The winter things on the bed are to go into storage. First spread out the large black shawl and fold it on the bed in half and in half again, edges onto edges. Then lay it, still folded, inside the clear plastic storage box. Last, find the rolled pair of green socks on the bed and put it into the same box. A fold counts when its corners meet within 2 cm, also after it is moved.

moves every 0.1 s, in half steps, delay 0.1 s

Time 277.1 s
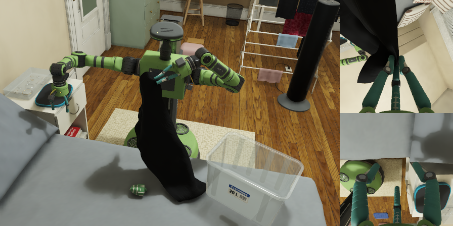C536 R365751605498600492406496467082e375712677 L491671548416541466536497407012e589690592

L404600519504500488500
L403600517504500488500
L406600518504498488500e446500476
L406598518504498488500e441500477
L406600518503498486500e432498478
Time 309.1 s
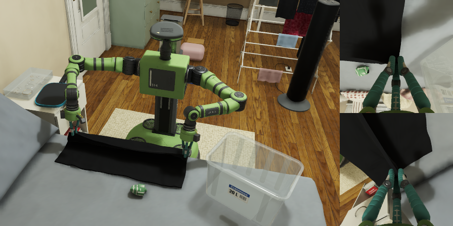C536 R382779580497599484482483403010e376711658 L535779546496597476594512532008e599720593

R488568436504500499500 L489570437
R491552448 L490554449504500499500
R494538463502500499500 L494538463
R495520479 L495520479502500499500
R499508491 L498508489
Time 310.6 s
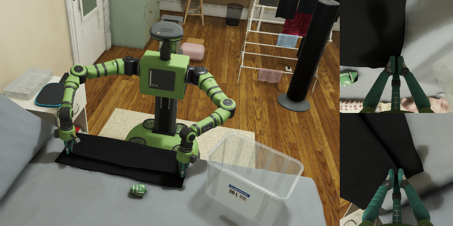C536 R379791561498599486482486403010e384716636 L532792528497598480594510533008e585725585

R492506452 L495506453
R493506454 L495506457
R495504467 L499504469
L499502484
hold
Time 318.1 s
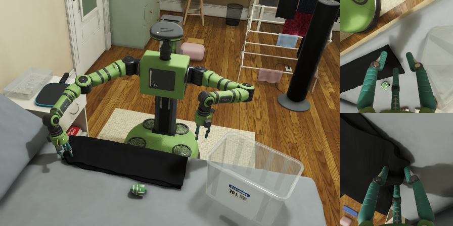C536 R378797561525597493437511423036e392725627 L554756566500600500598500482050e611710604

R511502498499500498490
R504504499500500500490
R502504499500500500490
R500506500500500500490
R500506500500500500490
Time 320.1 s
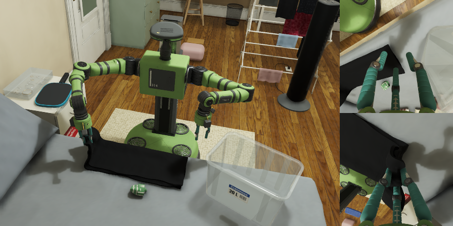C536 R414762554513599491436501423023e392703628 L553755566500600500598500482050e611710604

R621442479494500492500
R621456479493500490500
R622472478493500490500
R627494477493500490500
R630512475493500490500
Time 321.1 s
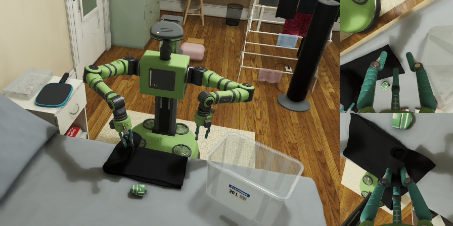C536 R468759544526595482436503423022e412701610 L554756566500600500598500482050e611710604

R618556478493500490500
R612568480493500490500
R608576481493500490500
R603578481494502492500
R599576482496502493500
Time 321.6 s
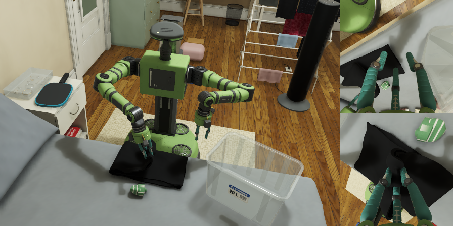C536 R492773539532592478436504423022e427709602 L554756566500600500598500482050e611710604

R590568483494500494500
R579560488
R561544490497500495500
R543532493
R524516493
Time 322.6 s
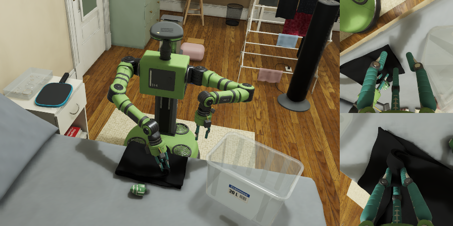C536 R509786536534591476436504423022e442718599 L554756566500600500598500482050e611710604

hold
hold
hold
R513502494
R527504489
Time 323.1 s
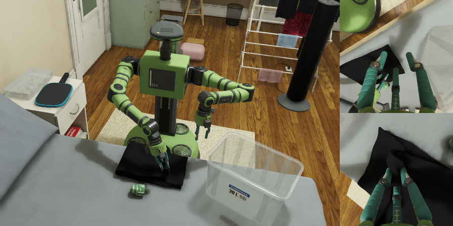C536 R509787536534591476436504423022e442718599 L554756566500600500598500482050e611710604

R540506488
R539506486
R528504491
hold
hold
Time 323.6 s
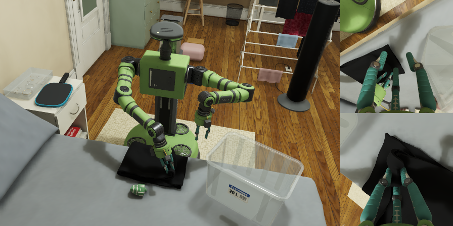C536 R516788534534591476436504423022e450721598 L554756566500600500598500482050e611710604

hold
hold
hold
hold
hold
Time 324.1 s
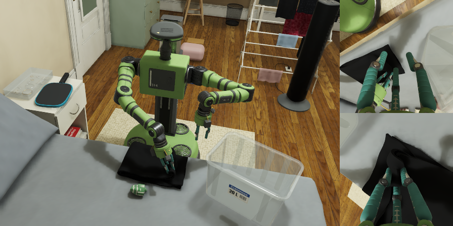C536 R516788534535591476436504423022e450721598 L554756566500600500598500482050e611710604

R500500500500500500510
hold
R500500500500500500490
R500500500500500500490
hold
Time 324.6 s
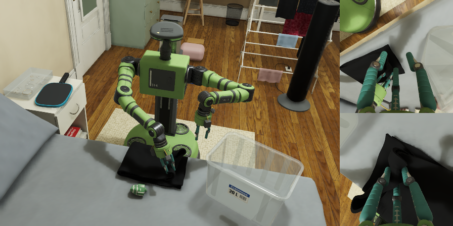C536 R516788534534591476436504423024e450721598 L554756566500600500598500482050e611710604

hold
R500502500500500500522
hold
hold
R500500500
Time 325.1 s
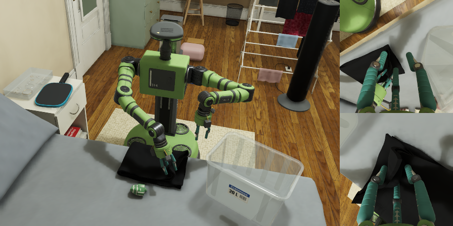C536 R516788534534591476436504423047e450721598 L554756566500600500598500482050e611710604

R500500500500500500523
hold
hold
hold
R500496500
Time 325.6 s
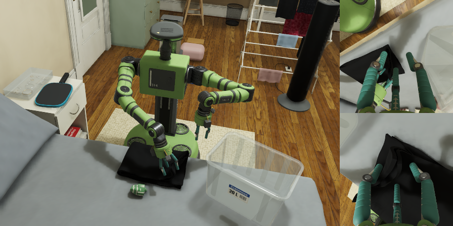C536 R516788534534591476436504423069e450721598 L554756566500600500598500482050e611710604

R493466507
R482428517500500500503
R462402526501504502500
R444402535502506506507
R423420542504510509500
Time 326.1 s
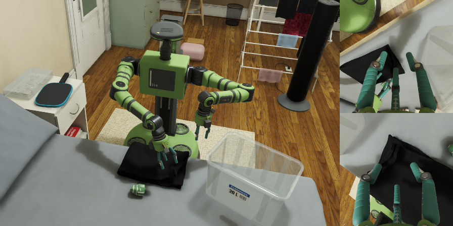C536 R511774537533591475435503424078e441711599 L554756566500600500598500482050e611710604

R406438546506512513505e417428524
R391452549507514514500
R385458551508516516506
R387460550508516516500
R390462548508516516500
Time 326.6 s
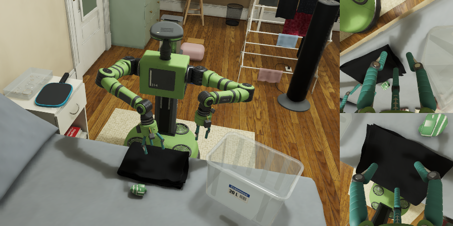C536 R489763548521595476427499431089e423697605 L554756566500600500598500482050e611710604

R409470540506514513500
R431478530505510511500
R459488518
hold
hold
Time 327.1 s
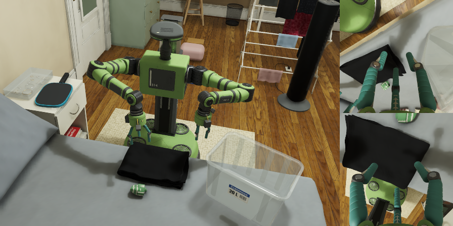C536 R475758554513596477423496436089e415692611 L554756566500600500598500482050e611710604

hold
hold
R500500500 L477512491500516500518
L454524482500532500537
L437536475502546499500
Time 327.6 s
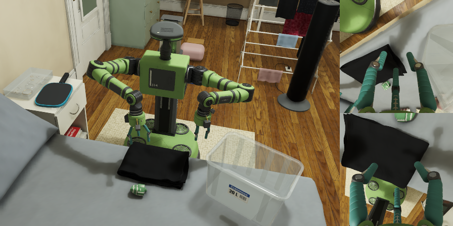C536 R475758554513597478423496436089e415692611 L551757565500600500597500475069e609710602

L433538473502548499531
L439536471500550500500
L446534469498550501500
L458532463498550501500
L468528459500548500500
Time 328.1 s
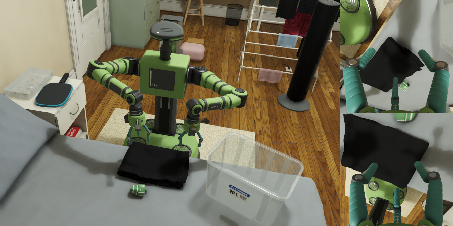C536 R475758554513597478423496436089e415692611 L538765558500600500581500442100e599713593

L475526456500548500500
L477526455500548500500
L477526455498548501500
L479526454498548501500
L481524455498548501500e468504481
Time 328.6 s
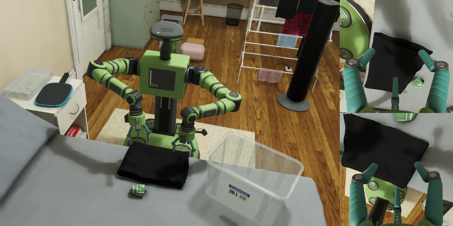C536 R475758554513597478423496436089e415692611 L533771549500600501556500417100e591716588

L483524453498548501500
L488524453497550499500
L492522452497550499500
L498522451497550499500
L503522450497548499500
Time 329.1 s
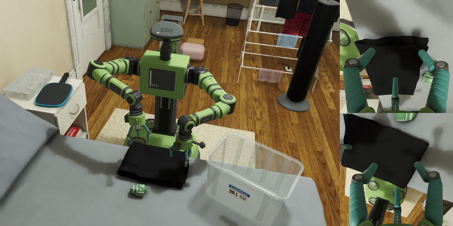C536 R475758554513597478423496436089e415693611 L530775539500600500522500403100e584717584

L505522451497548499500
L507522449497548499500
L506522448497550499500
L506522448497550499500
L505522451497550499500
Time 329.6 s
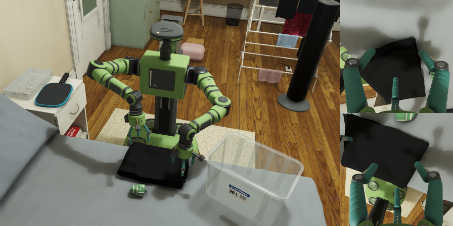C536 R475758554513597478423496436089e415693611 L531780528500600498486498401100e577720582

L505520451497548499500
L506520452497546499500
L505518453497544499500
L504516463497536499500
L502512474497526499500
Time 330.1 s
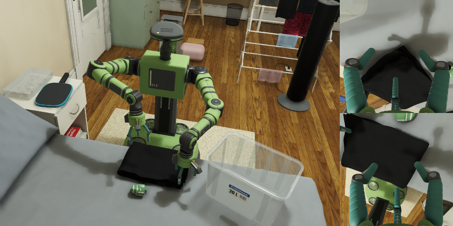C536 R475758554513597478423496436089e415693611 L532785518499600497455497411100e568722580

L502506484497514499500
hold
hold
L500500500
hold
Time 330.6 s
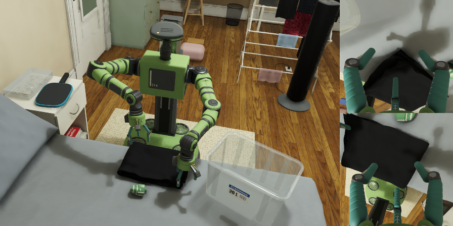C536 R475758554513597478423496436089e415693611 L532785516499600496449497414100e566723580

L499500503500500500473
L493498507502500499500
L484498516502500499460
L478496522502500499460
L477496523503500501460e503494498
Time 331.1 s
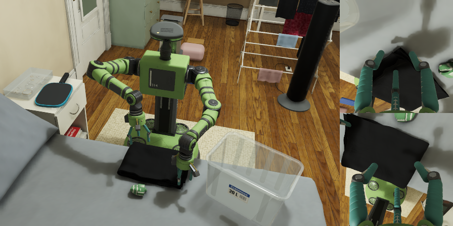C536 R475758554513597478423496436089e415693611 L530785518500600497449497414049e566723580

L477496523504500499471e500488500
L477496523504500499462e496492498
L477502523
L482508519503500501500
L486522514
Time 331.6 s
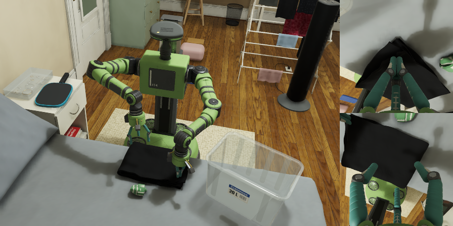C536 R475758554513597478423496436089e415692611 L526785523500600499449499414002e567722580

L488530511
L488536508
L492536506
L496532505
L498524504
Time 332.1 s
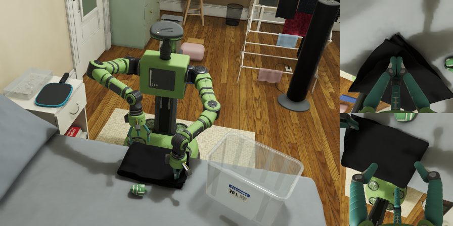C536 R475758554513597478423496436089e415692611 L524791525500600500449500414002e566725580

L498516501
hold
hold
hold
L498506501
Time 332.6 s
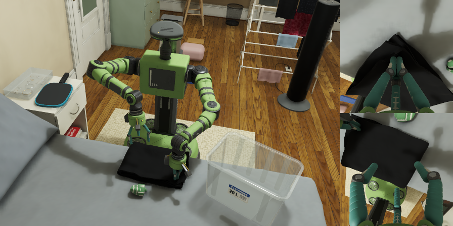C536 R475758554513597478423496436089e415692611 L523792525500600499449500414002e565726580

L500504500
L499502496
L501504490
L500504486
L502506482
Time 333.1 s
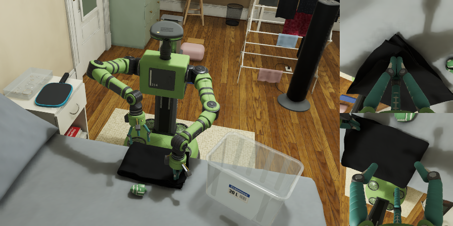C536 R475758554513597478423496436089e415692611 L523792524500600500449500414002e564725580

L502506482
L502506482
L503506486
hold
hold
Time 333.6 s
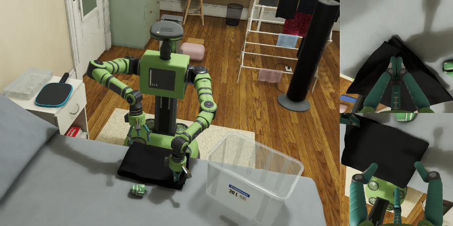C536 R475758554513597478423496436089e415692611 L523792521500600500449500414002e561726580

hold
L504488495
L506472494499500498523
L512464489497500499500
L517466486497500499540
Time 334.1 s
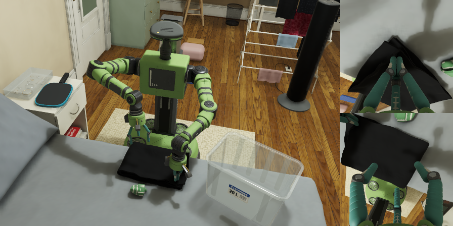C536 R475758554513597478423496436089e415692611 L524788521500600500449500414014e562724579

L522476483497500502540
L525484480497500502540
L529490478496500501538
L527492479497500499535
L522494483497500499500
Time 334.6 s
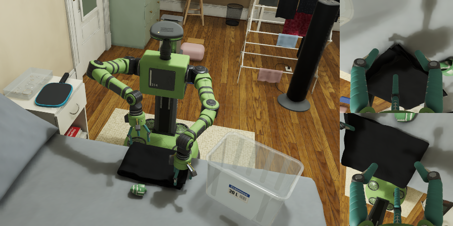C536 R475758554513597478423496436089e415692611 L529785517500600497449497414100e563722579

L515496487
hold
hold
L500500500
hold
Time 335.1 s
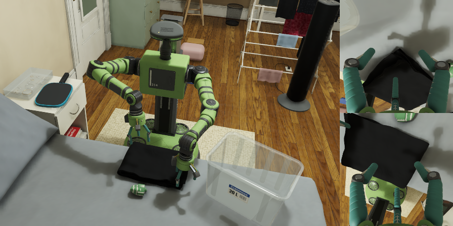C536 R475758554513597478423496436089e415692611 L531784515500600497449497414100e563722579

hold
L490502509500500500474
L477504520502500499460
L469504528503500501460
L468504531503500501460e510496501
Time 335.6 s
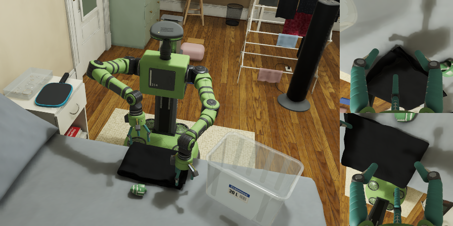C536 R475758554513597478423496436089e415692611 L529784518500600497449497414064e564722579

L468504531503500501460
L467504530504500499460
L467506530504500499464
L469508526
L474514522
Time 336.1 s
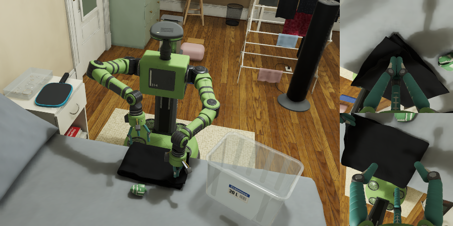C536 R475758554513597478423496436089e415692611 L522785524500600499449500414002e564722580

L481518518
L485524513
L488524508
L492520506
L493514504
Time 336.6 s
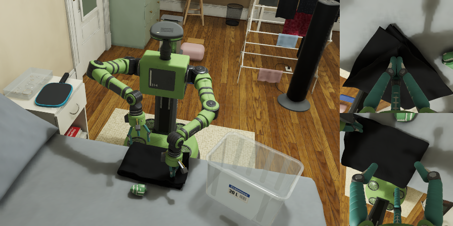C536 R475758554513597478423496436089e415692611 L518790527500600500449500414002e564724580

hold
hold
hold
hold
L500500500
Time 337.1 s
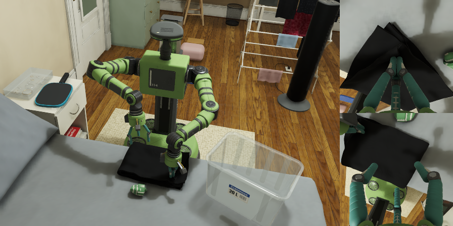C536 R475758554513597478423496436089e415692611 L518791527500600499449500414002e563725580

L505500497
L510500491
L514500486
L516500484
L516502484
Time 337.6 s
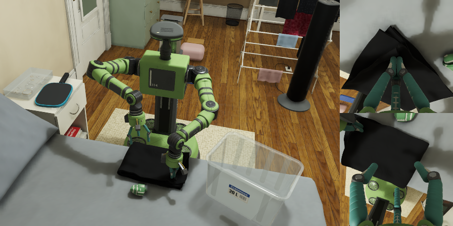C536 R475758554513597478423496436089e415692611 L520790525500600500449500414002e563725580

L516502484
L516502484
L516500484
L516500484
L517500486
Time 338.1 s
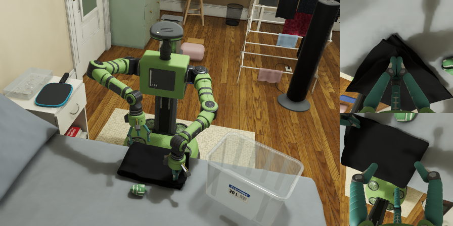C536 R475758554513597478423496436089e415692611 L523790522500600500449500414002e562725580

L510502491
hold
hold
hold
L505488497
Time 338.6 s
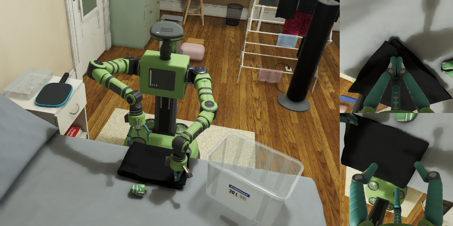C536 R475758554513597478423496436089e415692611 L524790521500600500449500414002e562725580

L508474494
L510464491
L510464491500500500527
L512470489
L514478488498500501540
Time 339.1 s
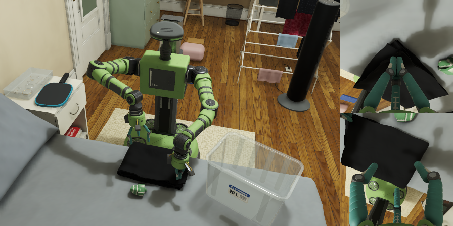C536 R475758554513597478423496436089e415692611 L526784519500600499449500414015e562722579

L517486486497500499540
L519492485496500501540
L519494485496500501538
L517496486496500501534
L514496488
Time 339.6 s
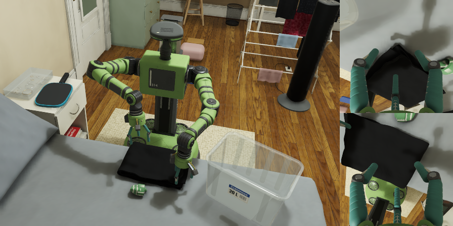C536 R475758554513597478423496436089e415692611 L530782516500600497449497414099e564721579

L510498491
hold
L503500498
hold
hold
